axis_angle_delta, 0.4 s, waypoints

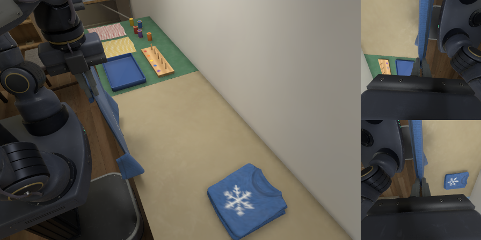R 287 -159 1251, 0 0 -100, 100 1 0, 5. L 286 159 1251, 1 1 -100, -100 0 -1, 5. Base. Camera 327 -580 1559, 27 60 -75, 91 -42 -2

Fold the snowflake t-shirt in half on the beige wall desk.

right position: -0.7 -0.2 -3.0; rotation: 0.69 0.65 -0.33 0.4; gripper: 0.6
left position: -0.5 0.2 -3.0; rotation: -0.36 0.89 0.28 0.8; gripper: 0.7
base: 0.1 0.0 0.0
